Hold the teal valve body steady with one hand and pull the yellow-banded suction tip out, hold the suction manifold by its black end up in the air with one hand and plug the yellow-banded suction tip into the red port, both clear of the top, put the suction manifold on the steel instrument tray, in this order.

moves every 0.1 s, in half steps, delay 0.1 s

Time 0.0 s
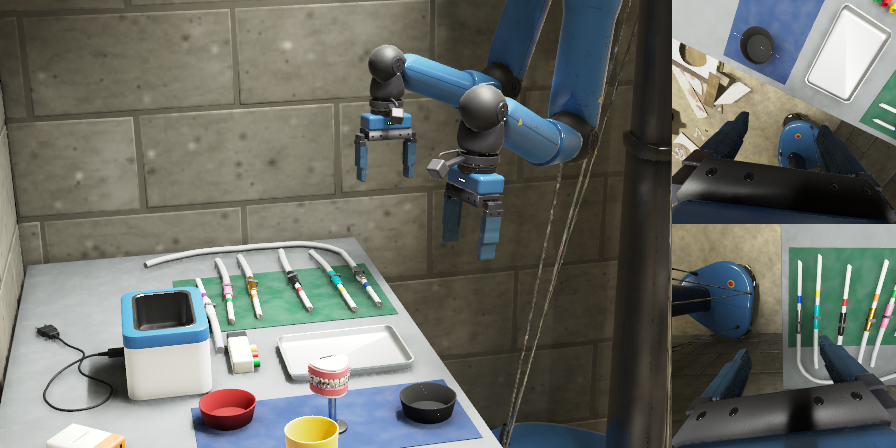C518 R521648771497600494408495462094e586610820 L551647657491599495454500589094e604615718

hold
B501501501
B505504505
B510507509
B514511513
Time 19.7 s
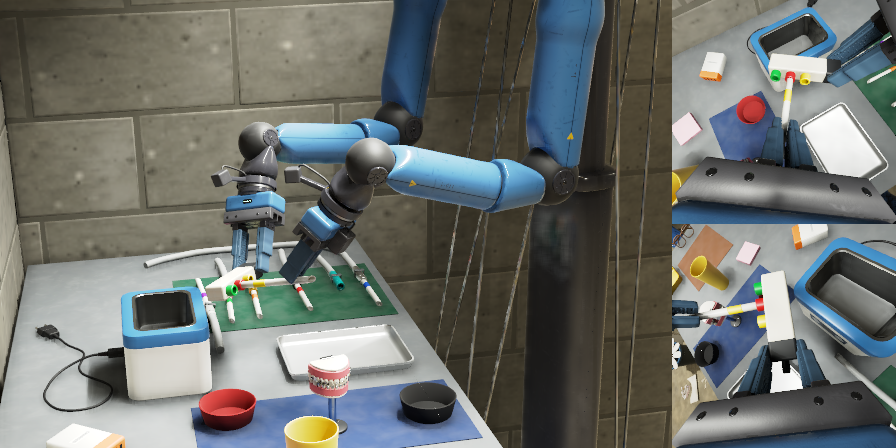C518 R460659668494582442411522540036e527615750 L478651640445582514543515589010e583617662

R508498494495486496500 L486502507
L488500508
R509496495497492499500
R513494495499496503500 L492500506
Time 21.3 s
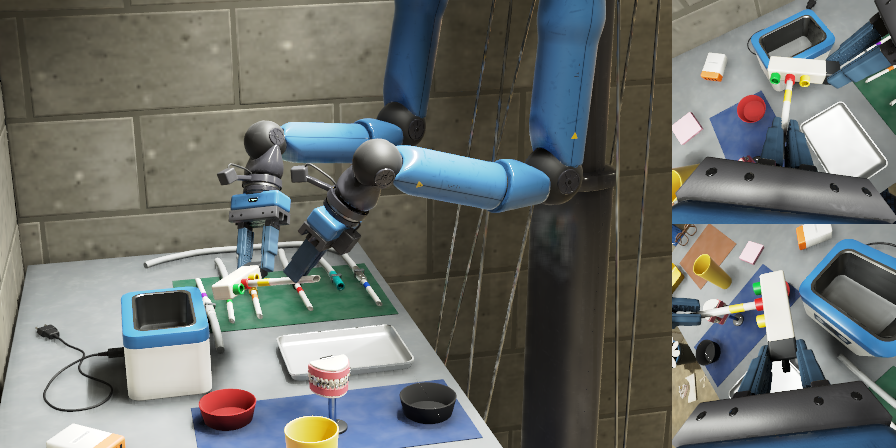C518 R462658667494581442410520539035e528615751 L480650639443581515544515589010e585617662

L498500501499500498530
R498500501500502500500 L499500503
hold
hold
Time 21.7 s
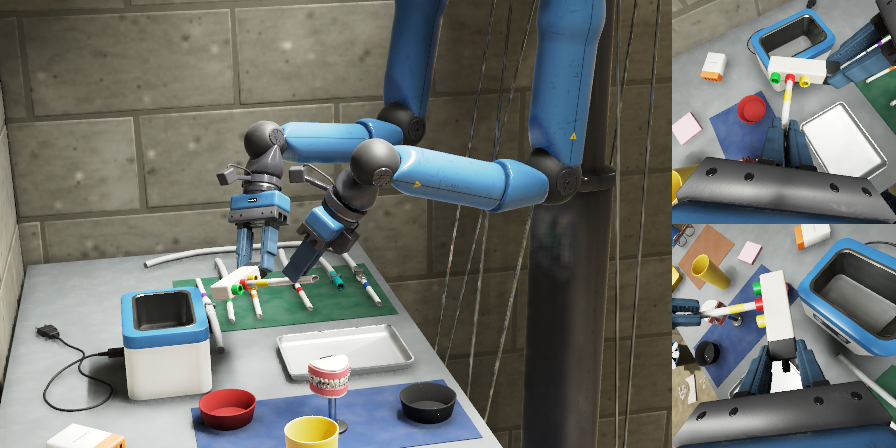C518 R462658667493582443411520540035e528615751 L479650639444581514544515589013e585617662

hold
hold
L504496498
L517482494
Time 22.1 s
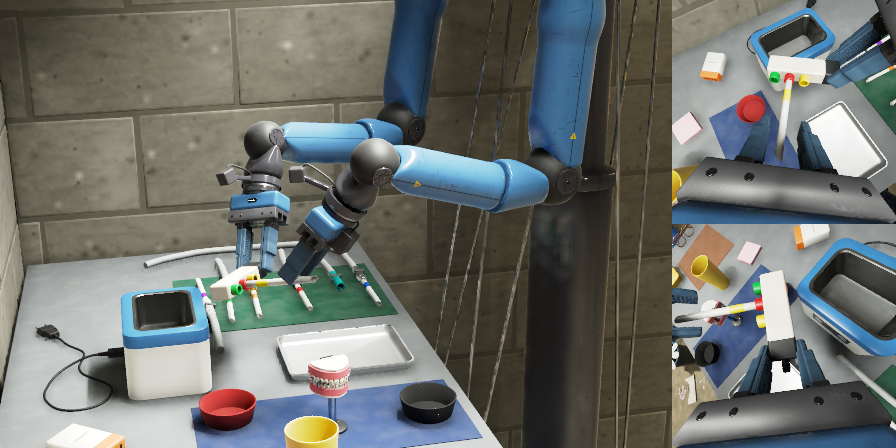C518 R462658667493582443411520540035e528615751 L480650639444581514544515589040e585617662

L530468489
L539454485497498499500
L537444481495496498500
L514448479489492492500
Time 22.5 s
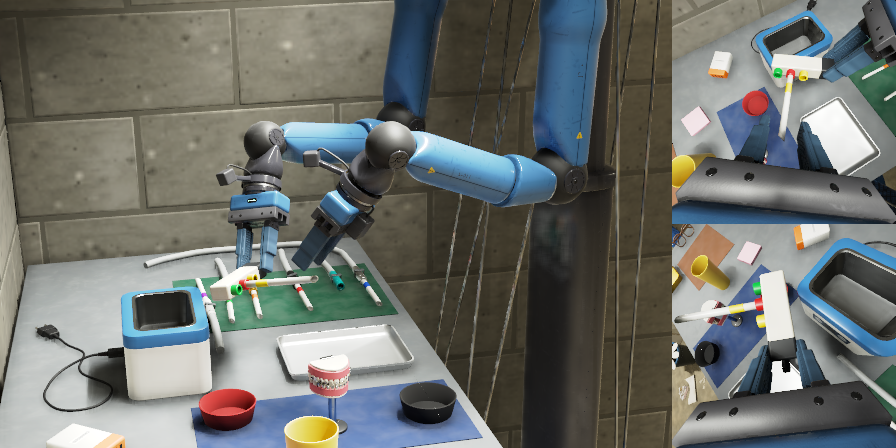C518 R462658667493582443411520540035e528615751 L487640636444582512542516589040e588617664

R501500502500498500500 L488456477482488487500
R506508508501492502500 L474460475477484485500
R514518515503484505500 L473462478479484486500
R524528521504476507500 L479466481483486488500
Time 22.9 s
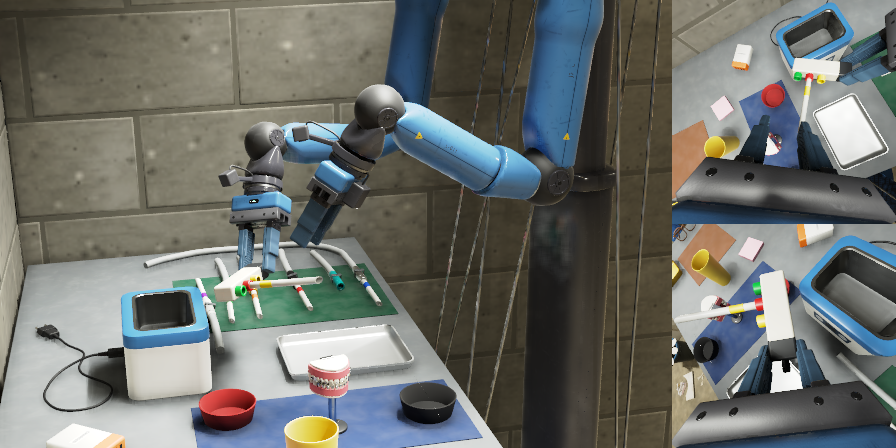C518 R464660669495582443408518534035e529616752 L483631631452588494535525590040e578616660

R531532525503472510500 L488474486487490491500
R533532526503470510500 L495486494
R534532528503470510500 L499496498497498499500
R531532527502470508500
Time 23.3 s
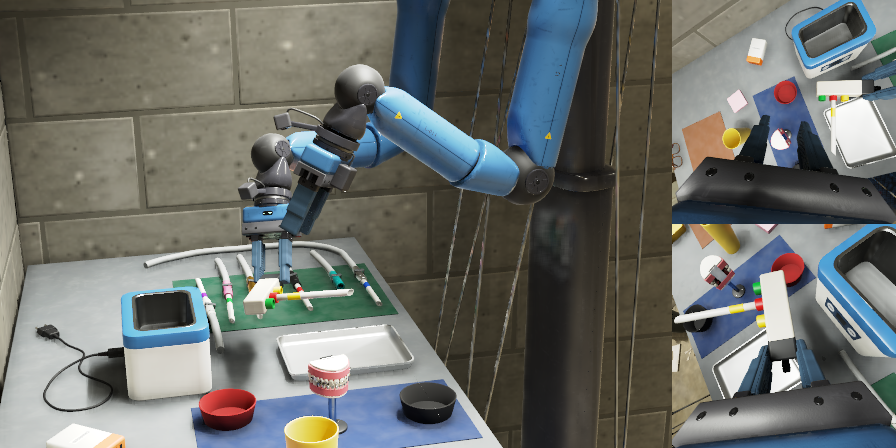C518 R471668674502584445401511513035e533616755 L482628629456589486531530590040e573615659

R531534525502468508500 L500500500
R531536525500468509500
R531536525500470509500
R529540526500472509500
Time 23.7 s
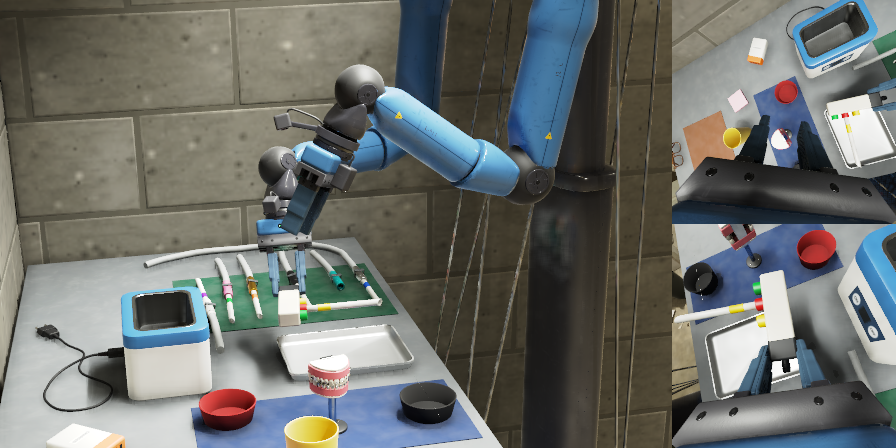C518 R478677680510585447401503486035e536617758 L481628629456589486531530590040e573615659

R527544522499474507500
R516546514500484504500
R507544505
R500528500
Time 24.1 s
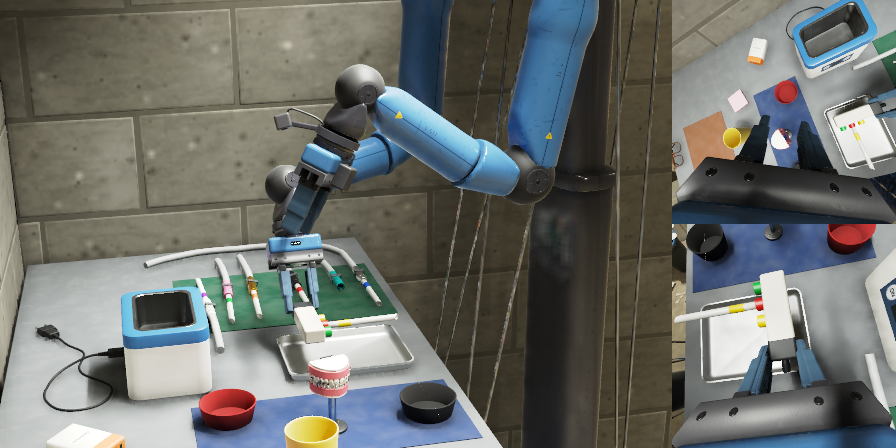C518 R481686683513585449403500477035e537617758 L482628629456589486531530590040e573615659

hold
hold
hold
hold
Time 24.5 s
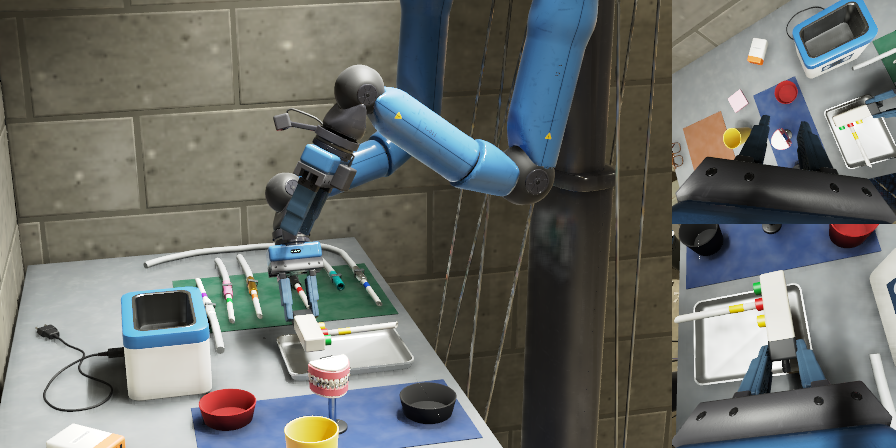C518 R481687683512585449403500477035e537617758 L481628629456589486531530590040e573615659

R501522502
R500544500497502499500
R500544500
R500534500
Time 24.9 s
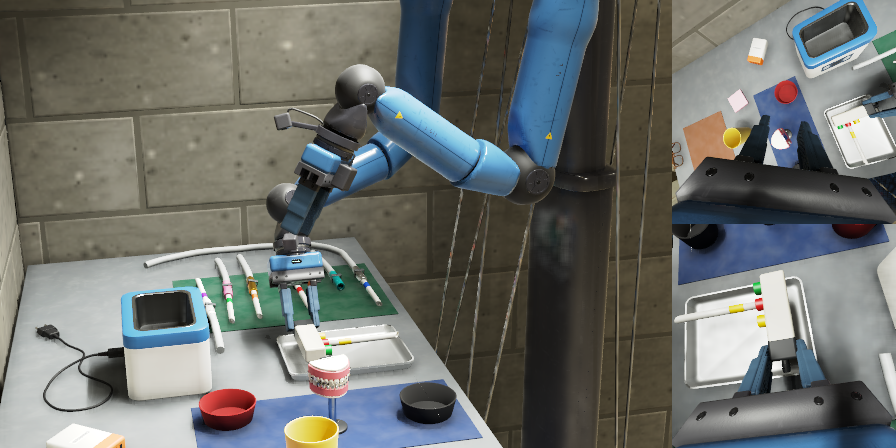C518 R481696683512584448403500478035e535617757 L481628629456589486531530590040e573615659

R500524500
R500516500
hold
R501500502
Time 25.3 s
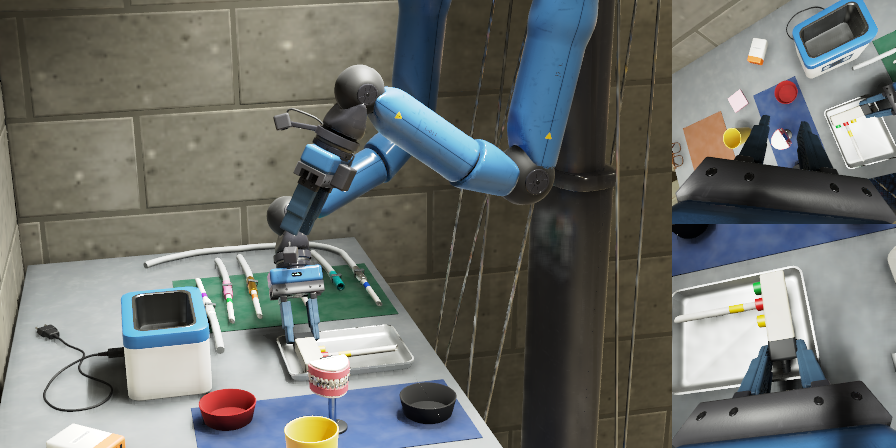C518 R481699683512584448403500478035e534616756 L481628629456589486531530590040e573615659

hold
R500500500
hold
hold
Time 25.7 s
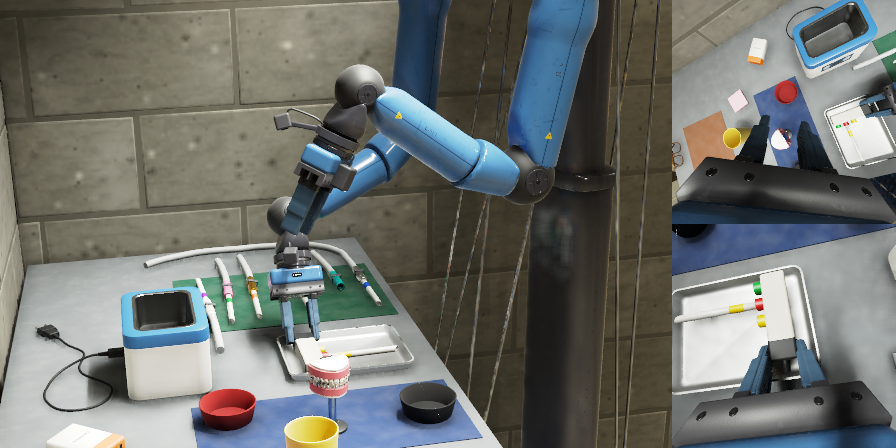C518 R481699683512584448403500478035e534616756 L481628629456589486531530590040e573615659

R500498500500500500510
hold
hold
hold
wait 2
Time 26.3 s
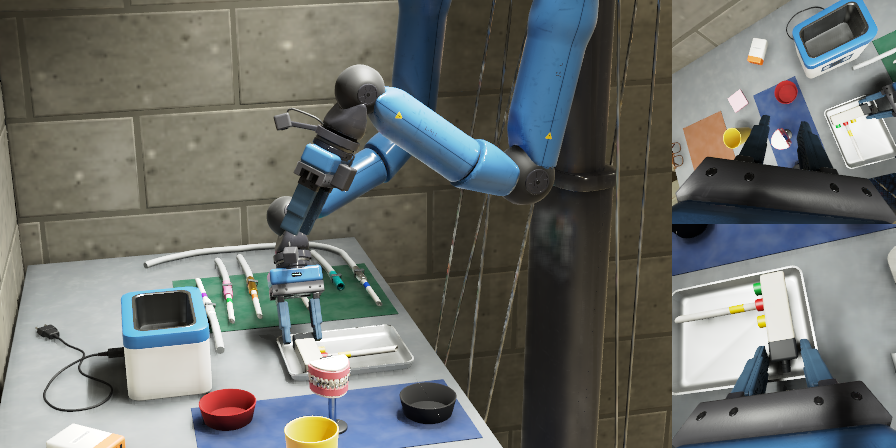C518 R481699683512584448403500478045e534616756 L481628629456589486531530590040e573615659

R501496502
R501474506
R500448513501500502500
R504428521504502507500
R513418525507502510525
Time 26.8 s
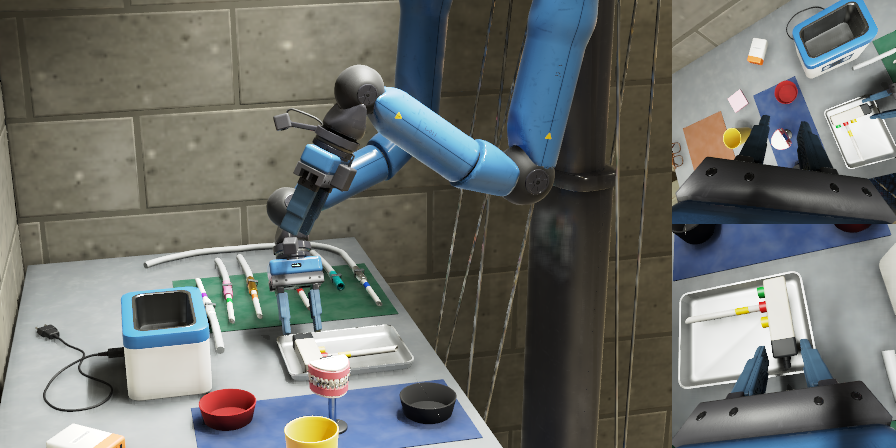C518 R481691685511585448402499478045e539617759 L481628629456589486531530590040e573615659

R523414528510504515500
R529418530511506521500
R525434528510504520500
R519450520509502513500
